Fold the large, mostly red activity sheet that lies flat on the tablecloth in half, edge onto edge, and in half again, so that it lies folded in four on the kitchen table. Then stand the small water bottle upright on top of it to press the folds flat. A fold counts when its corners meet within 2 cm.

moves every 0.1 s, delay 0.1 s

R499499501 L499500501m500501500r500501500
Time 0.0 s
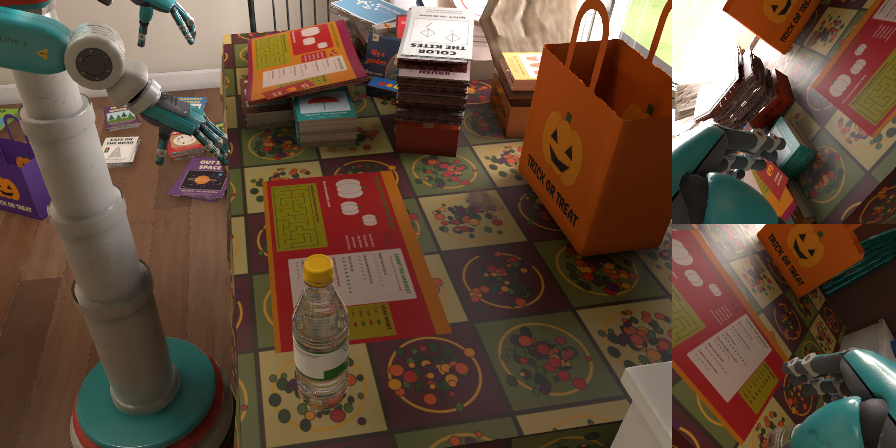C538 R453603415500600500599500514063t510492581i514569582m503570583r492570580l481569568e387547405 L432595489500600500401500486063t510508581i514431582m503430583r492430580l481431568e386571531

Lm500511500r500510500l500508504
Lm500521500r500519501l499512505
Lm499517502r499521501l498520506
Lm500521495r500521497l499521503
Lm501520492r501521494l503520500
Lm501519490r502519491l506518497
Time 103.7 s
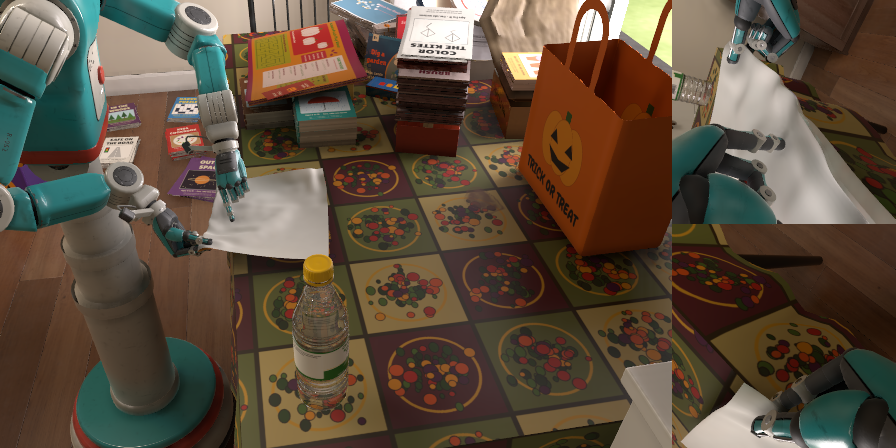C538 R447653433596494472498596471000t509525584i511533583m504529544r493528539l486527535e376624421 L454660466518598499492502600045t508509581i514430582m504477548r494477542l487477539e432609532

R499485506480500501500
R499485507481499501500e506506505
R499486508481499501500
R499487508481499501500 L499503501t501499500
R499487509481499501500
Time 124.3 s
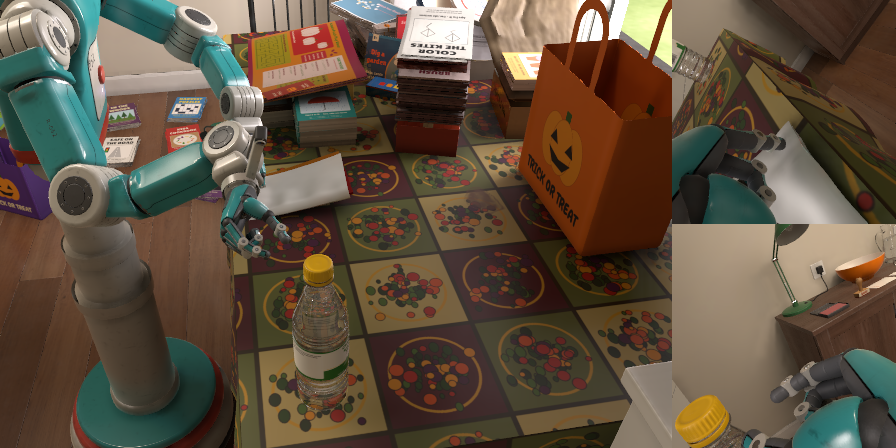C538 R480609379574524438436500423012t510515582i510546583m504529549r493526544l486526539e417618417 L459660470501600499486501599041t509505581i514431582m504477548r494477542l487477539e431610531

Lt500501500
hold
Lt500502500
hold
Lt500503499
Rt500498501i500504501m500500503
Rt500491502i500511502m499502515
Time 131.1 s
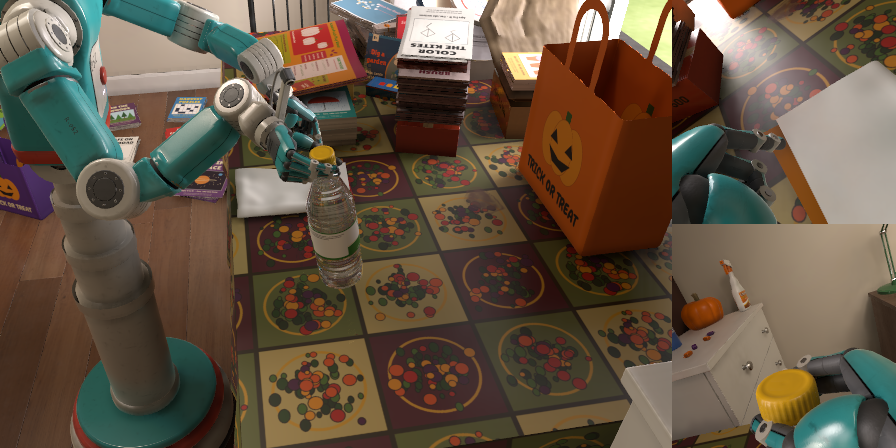C538 R498603414595526484485494401007t511524581i515546582m505537584r494529537l486527533e423620423 L484645489490591459406478475043t509507581i514431582m504477548r494477542l487477539e431608537

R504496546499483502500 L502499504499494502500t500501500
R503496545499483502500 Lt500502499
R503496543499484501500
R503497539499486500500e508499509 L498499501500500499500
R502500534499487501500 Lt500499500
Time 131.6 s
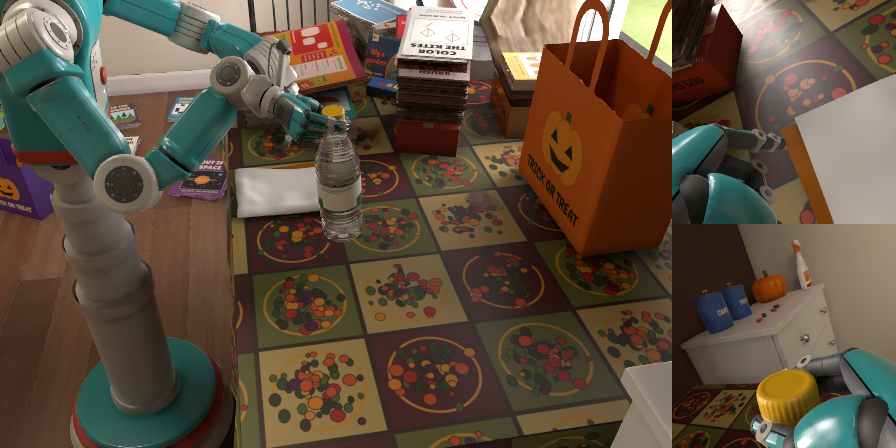C538 R501602438595528512515492401008t511524581i515546582m505537584r494529537l486527533e427621429 L485645490491590457409475467044t509508581i514431582m504477548r494477542l487477539e432608536

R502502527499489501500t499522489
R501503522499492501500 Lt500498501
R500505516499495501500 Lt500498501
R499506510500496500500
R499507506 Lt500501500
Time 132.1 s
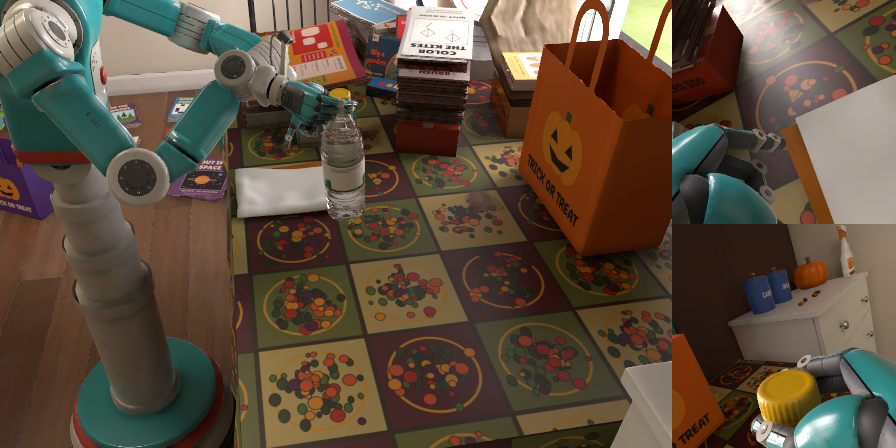C538 R503604450592530526530491405008t510524581i515546582m505537584r494529537l486527533e427622432 L486645490491590457409476467042t509506582i514431582m504477548r494477542l487477539e432608536

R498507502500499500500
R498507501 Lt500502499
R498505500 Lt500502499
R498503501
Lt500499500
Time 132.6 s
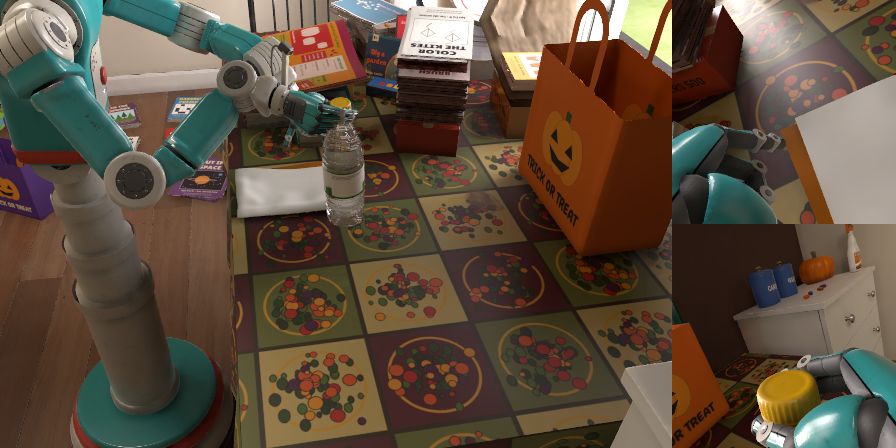C538 R503608451591530528532491406008t510524581i515546582m505537584r494529537l486527533e426623432 L485645490491590457409476467044t509508581i514431582m504477548r494477542l487477539e432608536

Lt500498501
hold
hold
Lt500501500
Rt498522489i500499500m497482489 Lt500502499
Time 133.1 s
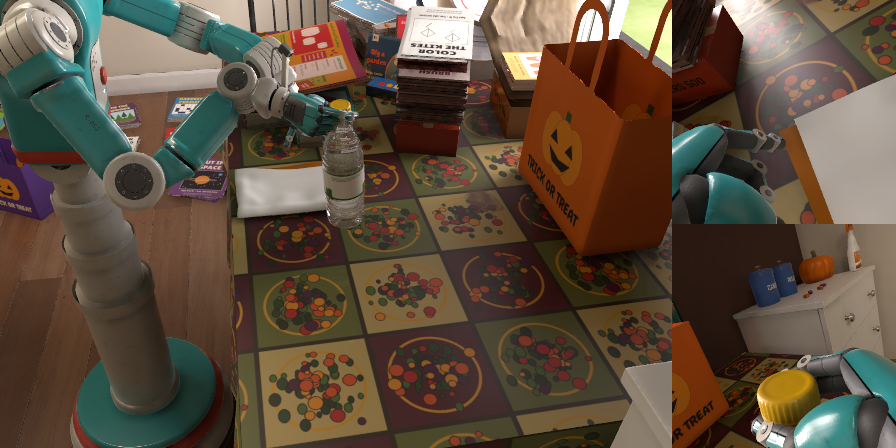C538 R503609451591530528531491406008t510524581i515546582m505537584r494529537l486527533e426623432 L485645490491590457409476467043t509507582i514431582m504477548r494477542l487477539e432608536

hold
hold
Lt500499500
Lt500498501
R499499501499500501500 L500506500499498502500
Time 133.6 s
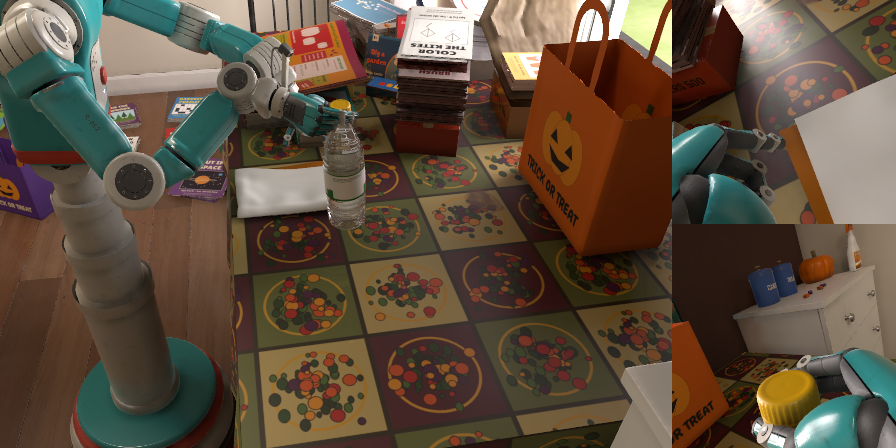C538 R503609451591530528531491406008t509524581i515546582m505537584r493529537l486527533e426623432 L485645490491590457409476467044t509508581i514431582m504477548r494477542l487477539e432608536

R501500502498500502500 L504516499498495505500
R502502503497500503500 L504520499498495504500t500501500
R501504503497500504500 L501519501t500502499
R500504502498500503500 L498517501
R499504501 L498515501
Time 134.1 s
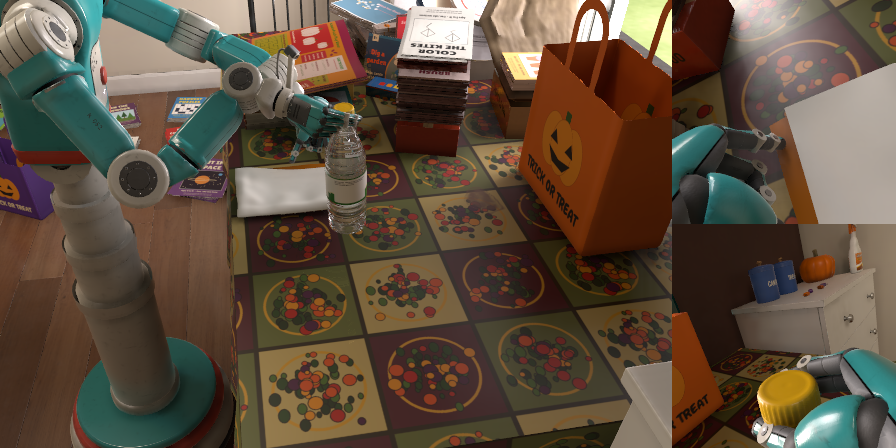C538 R504611452590536526532489406008t509524581i515546582m505537584r493529537l486527533e427623433 L487655490489589455412470463044t509508581i514431582m504477548r494477542l487477539e431610531

R498503501 L498510501t500499500
Rt500523488m497483489 L497504501t500498501
L497500499499500500500
L498500497497499499500i499500500
L499500495495498498500t500501500i498501500
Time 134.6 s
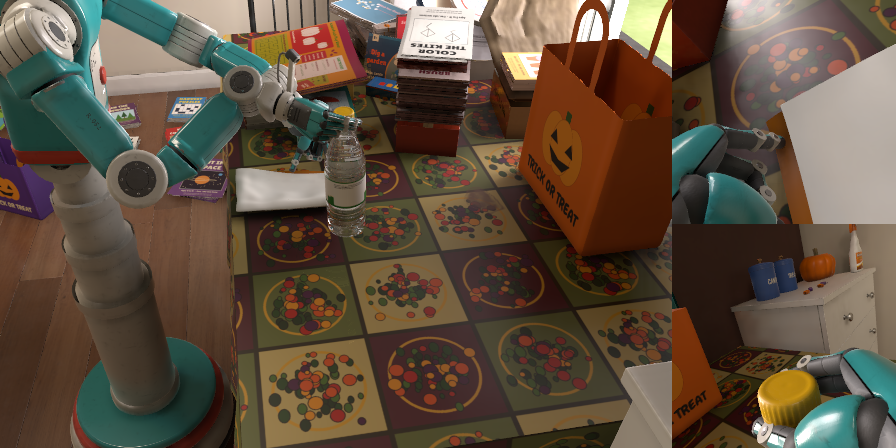C538 R504612452590536526532489406008t509524581i515546582m505537584r494529537l486527533e426623433 L487658489491588453412471463043t509507582i514430582m504477548r494477542l487477539e431612529

L498500494494499498500t500502499
L498500494495499499500
L498501494495499499500i500502501e501499498
L497501496496499499500t500499500i500502501e501499498
Lt500498501
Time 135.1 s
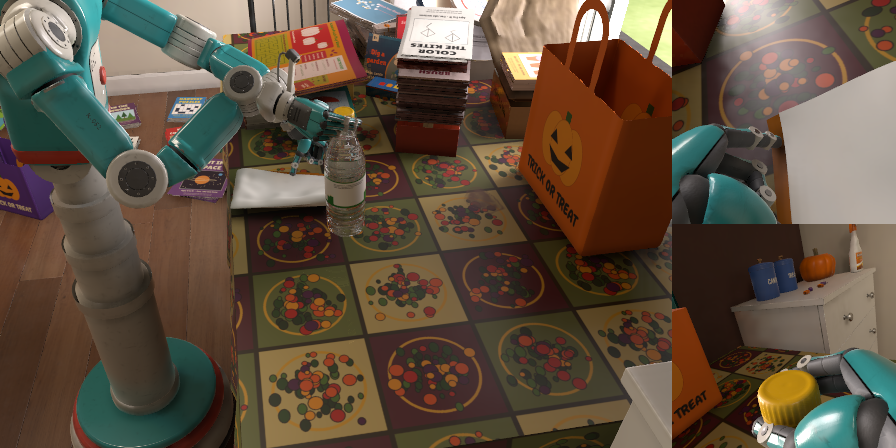C538 R504612452590536526532489406008t509524581i515546582m505537584r494529537l486527533e427623433 L488658486495584446412471463046t509508581i513428581m504477548r494477542l487477539e430612529

hold
L497500500
Lt500501500i500502501
hold
Lt500502500
R499498500
hold
Li500501501
R498498500
hold
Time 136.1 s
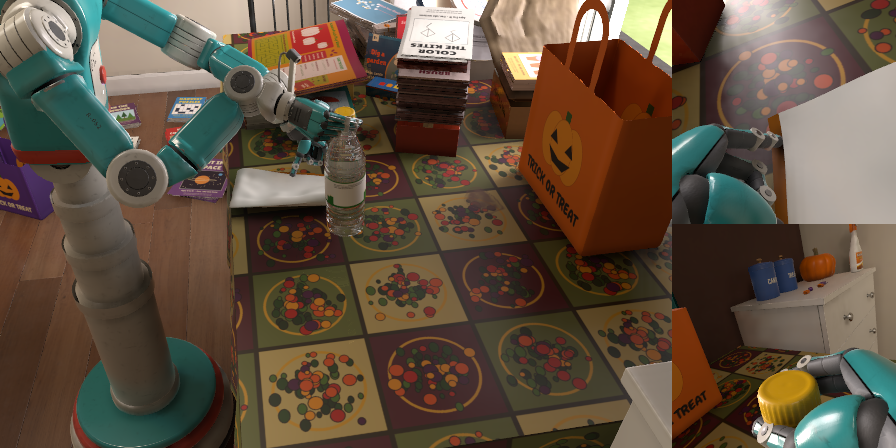C538 R504612452590536526532489406008t509524581i515546582m505537584r494529537l486527533e426623433 L488658486495584445412471463046t509508581i514428581m504477548r494477542l487477539e430612529

L497500500500500499500t500499500i499501500
L497502500500499494500
Ri499500500m497482488 L496504500499499489500
L495504500499499486500t500499501
L495504500499499486500
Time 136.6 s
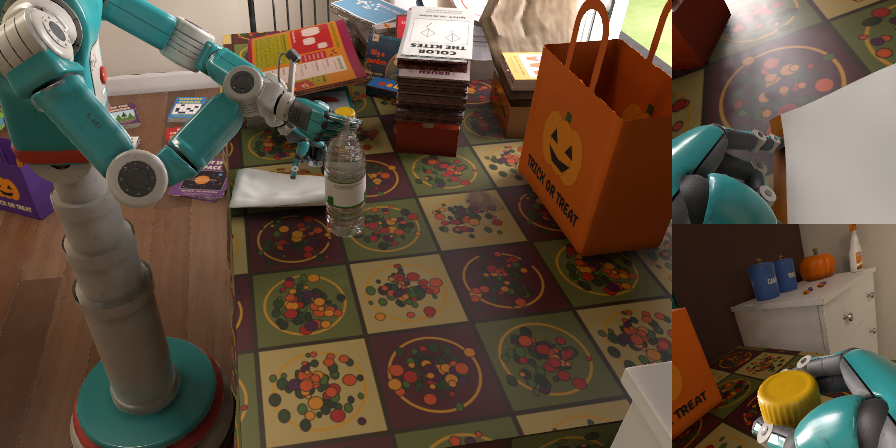C538 R504612452590536526532489406008t509524581i514546582m505536584r494529537l486527533e426623433 L488659485505583445410481462044t509507581i514430582m504477548r494477542l487477539e427616532

L496505500499499486500
R498497500i500497499m497483489 L497504500500499488500t500502500
R499492499 L497502500500499493500
R500486499
R499482500i500499500
